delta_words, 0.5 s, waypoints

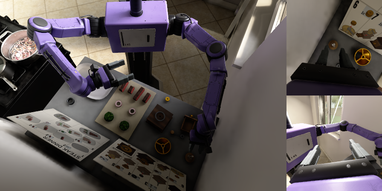R -84 698 429, 89 7 44, 45 -25 -86, 94. L 250 942 110, -6 89 -44, -99 0 15, 36. Base. Camera 1074, -1 92 40, 100 1 0

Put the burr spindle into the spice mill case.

R right 0 L left 4 down 72 near 30 tipaway 0 B500500500
